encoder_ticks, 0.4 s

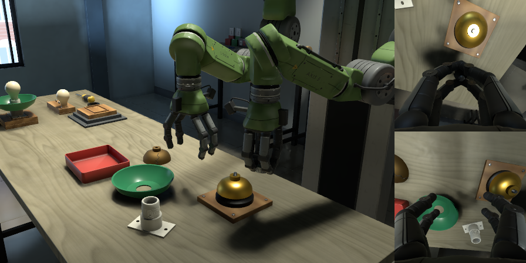R joints -5 -12 60 66 118 151 30, 489 -161 118, 0 1 -100, -4 100 1, 89, tips 19 -53 147, 18 52 147, -18 52 147, -18 -52 147. L joints -20 -6 57 64 114 154 145, 483 52 127, 0 1 -100, -98 -18 0, 0, tips 20 1 146, 18 -5 145, -18 -1 144, -18 5 146. Torso joints 764. Base. Camera 1129 482 480, -68 -65 -33, -69 72 0
1993,1912,2732,2795,3394,3761,2394,89,19,-53,147,18,52,147,-18,52,147,-18,-52,147,1818,1979,2696,2773,3348,3800,3696,0,20,1,146,18,-5,145,-18,-1,144,-18,5,146,764,0,0,2048

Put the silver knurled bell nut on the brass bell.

2151,1868,2778,2788,3397,3749,2254,89,19,-53,147,18,53,147,-18,53,147,-18,-52,147,1709,2070,2576,2789,3391,3753,3858,0,19,-4,143,18,4,142,-18,4,142,-18,-3,142,763,0,0,2048
